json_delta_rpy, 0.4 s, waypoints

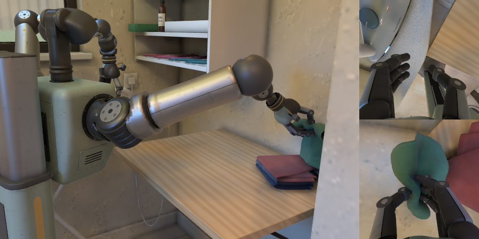R 653 -537 170, 57 -53 -62, -46 42 -78, 9, tips 0 -19 144, 23 -2 145, 0 7 145, -23 1 144. L 451 252 215, 4 0 -100, 1 -100 0, 40, tips 0 30 145, 23 -28 147, 0 -28 147, -23 -28 147. Camera -492 -871 499, 76 60 -26, 62 -78 1

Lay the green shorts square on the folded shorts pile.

{"right": {"position": {"x": -2.2, "y": 3.6, "z": -6.0}, "rotation": {"roll": -0.1, "pitch": -0.1, "yaw": 0.1}, "grip": 0.00, "thumb": {"thumb_x": 0.0, "thumb_y": 28.3, "thumb_z": -14.9}, "index": {"index_x": 0.0, "index_y": -13.7, "index_z": -7.8}, "middle": {"middle_x": 0.0, "middle_y": -13.2, "middle_z": -5.4}, "ring": {"ring_x": 0.0, "ring_y": -10.9, "ring_z": -5.0}}, "left": {"position": {"x": -0.1, "y": 0.7, "z": -0.3}, "rotation": {"roll": -0.1, "pitch": 0.0, "yaw": 0.0}, "grip": 0.33, "thumb": {"thumb_x": 0.0, "thumb_y": -0.4, "thumb_z": -0.6}, "index": {"index_x": 0.0, "index_y": -0.7, "index_z": -0.3}, "ring": {"ring_x": 0.0, "ring_y": 0.0, "ring_z": 0.1}}}
